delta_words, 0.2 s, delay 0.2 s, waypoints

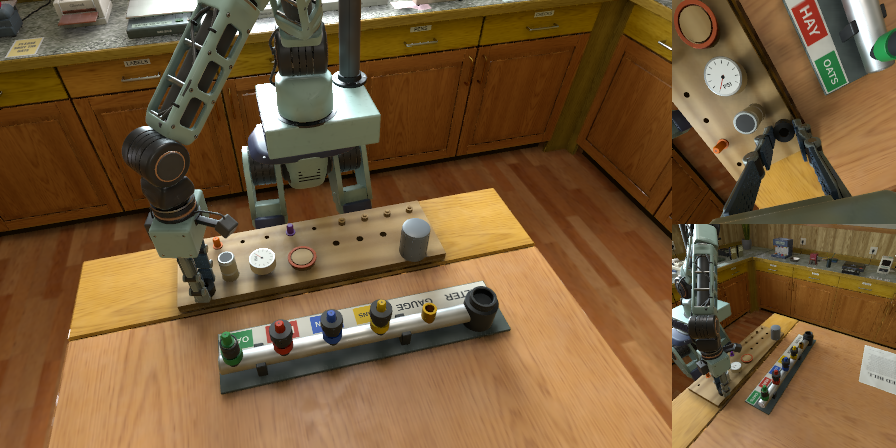R -249 650 500, 0 100 0, -1 0 -100, 33. Base. Camera 694, -1 71 70, 100 2 0

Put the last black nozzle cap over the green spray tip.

R right 1 up 29 near 2 tipaway 0 close 9 B500500500
